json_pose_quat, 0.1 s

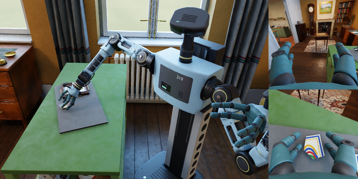R 453 -589 809, 69 -15 -71, -21 -98 0, 66, tips 19 -41 131, 19 41 131, -19 41 131, -19 -41 131. L 361 372 1241, 85 -52 -7, -52 -85 -7, 112, tips 19 66 131, 19 -66 131, -19 -66 131, -19 66 131. Base. Camera 872 533 1644, -57 -62 -54, -75 67 2
{"right": {"position": [0.453, -0.589, 0.809], "rotation": [0.042, 0.919, -0.099, 0.380], "gripper": 0.066, "thumb": [0.019, -0.041, 0.131], "index": [0.019, 0.041, 0.131], "middle": [-0.019, 0.041, 0.131], "ring": [-0.019, -0.041, 0.131]}, "left": {"position": [0.361, 0.372, 1.241], "rotation": [0.162, 0.698, -0.220, 0.662], "gripper": 0.112, "thumb": [0.019, 0.066, 0.131], "index": [0.019, -0.066, 0.131], "middle": [-0.019, -0.066, 0.131], "ring": [-0.019, 0.066, 0.131]}, "base": [0.000, 0.000, 0.000]}

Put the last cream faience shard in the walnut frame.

{"right": {"position": [0.454, -0.589, 0.810], "gripper": 0.059, "thumb": [0.019, -0.035, 0.131], "index": [0.019, 0.035, 0.131], "middle": [-0.019, 0.035, 0.131], "ring": [-0.019, -0.035, 0.131]}}
